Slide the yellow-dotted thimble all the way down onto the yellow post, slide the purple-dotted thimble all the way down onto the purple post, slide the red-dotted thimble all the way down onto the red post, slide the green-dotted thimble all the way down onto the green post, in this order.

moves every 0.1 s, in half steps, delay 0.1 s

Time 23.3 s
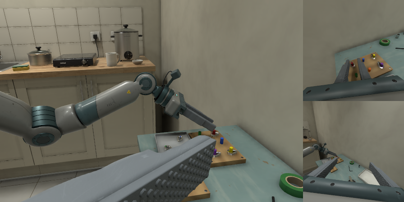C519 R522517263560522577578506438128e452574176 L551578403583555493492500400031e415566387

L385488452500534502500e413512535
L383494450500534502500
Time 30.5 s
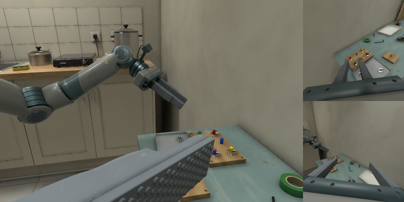C519 R522517263560522577578506438128e451574176 L527560409577556469462500407036e402556404

hold
hold
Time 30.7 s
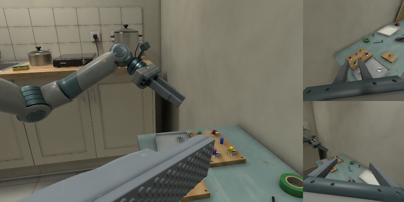C519 R522517263560522577578506438128e451574176 L525558409577556468462500408036e400555405

hold
hold
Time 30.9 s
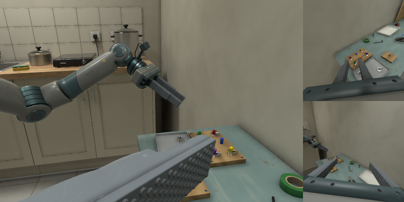C519 R522517263560522577578506438128e452574176 L525558409577556468462500408036e400555405

hold
hold
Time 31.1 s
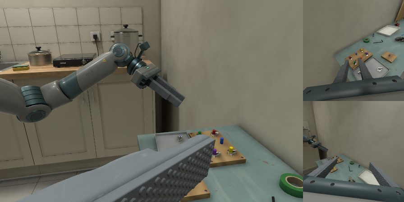C519 R522517263560522577578506438128e452574176 L525558409577556468462500408036e400555405

hold
hold
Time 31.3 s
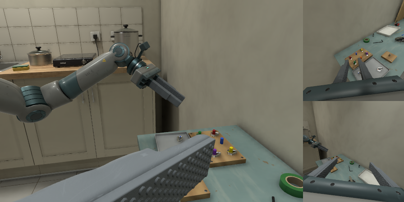C519 R522517263560522577578506438128e452574176 L525558409577556468462500408036e400555405

hold
hold
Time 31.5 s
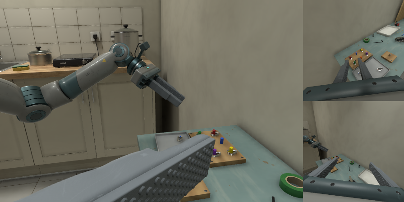C519 R522517263560522577578506438128e452574176 L525558409577556468462500408036e400555405

done
